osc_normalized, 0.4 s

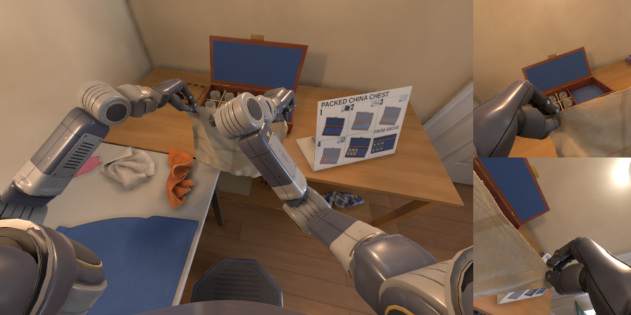R 497 -103 1120, 21 -54 -82, 93 -15 34, 0, tips 16 49 121, 24 55 126, 6 50 123, -10 43 56, -22 41 51. L 535 159 1118, 27 -44 -86, -92 13 -36, 0, tips 15 -41 124, 26 -47 125, 6 -45 125, -10 -43 56, -22 -42 51. Base. Head 3 55. Camera 95 5 1482, 58 3 -81, 5 -100 0

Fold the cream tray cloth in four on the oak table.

[0.035, 0.000, -0.016, 0.000, 0.006, 0.000, 0.99, 0.000, 0.000, 0.000, 0.000, 0.000, 0.000, 0.000, 0.000, 0.000, 0.000, 0.000, 0.000, 0.000, 0.000, 0.000, 0.035, 0.000, -0.017, 0.000, 0.006, 0.000, 0.99, 0.000, 0.000, 0.000, 0.000, 0.000, 0.000, 0.000, 0.000, 0.000, 0.000, 0.000, 0.000, 0.000, 0.000, 0.000, 0.021, 0.000, -0.002, 0.000, 0.000]
